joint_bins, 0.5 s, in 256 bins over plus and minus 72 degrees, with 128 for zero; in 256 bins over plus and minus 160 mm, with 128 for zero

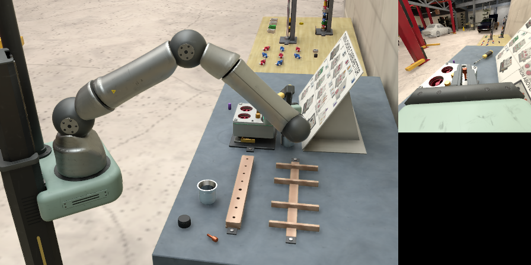R joints 25 55 -10 79 81 102 44, 631 -112 126, 29 95 -10, 96 -29 0, 10. Torso joints 478. Base. Camera -150 -1234 746, 37 80 -47, 90 -44 -4

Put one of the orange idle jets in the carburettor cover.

132 131 135 127 126 126 127 0 128 128 128 128
